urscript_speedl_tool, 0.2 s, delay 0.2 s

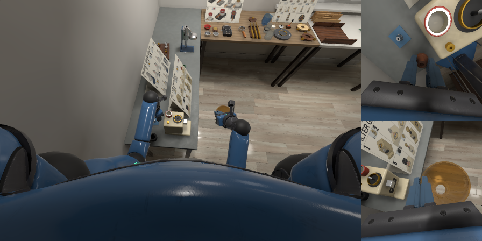R 212 679 359, -19 71 68, 96 0 26, 4. L -149 778 381, 1 100 0, 65 0 -76, 23. Base. Camera 988, 0 91 42, 100 0 0

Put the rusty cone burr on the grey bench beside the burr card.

speedl(in_tool([0.000, 0.000, 0.000, 0.00, 0.00, 0.00]), a=5) # right
rq_move(244) # right
speedl(in_tool([-0.058, -0.054, 0.061, -0.02, 0.01, -0.30]), a=5) # left
rq_move(198) # left
set_base([0.000, 0.000, 0.00])
